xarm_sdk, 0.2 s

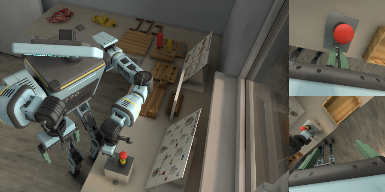R 450 -309 455, 0 0 -100, 0 -100 0, 110. L 466 -96 171, 1 0 -100, 44 -90 0, 9. Base. Camera 935 -489 1234, -42 54 -72, 74 67 7
right.set_servo_cartesian([450.1, -309.3, 455.3, -180.0, -0.1, 0.0])
right.set_gripper_position(850)
left.set_servo_cartesian([466.1, -96.2, 171.4, 179.9, -0.3, 26.3])
left.set_gripper_position(69)
base.move(0.0, 0.0, 0.0)

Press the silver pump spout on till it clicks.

right.set_servo_cartesian([450.1, -309.3, 455.1, -180.0, -0.1, 0.0])
left.set_servo_cartesian([465.4, -95.8, 167.2, 179.9, -0.3, 26.3])
left.set_gripper_position(4)
base.move(0.0, -0.1, 0.0)
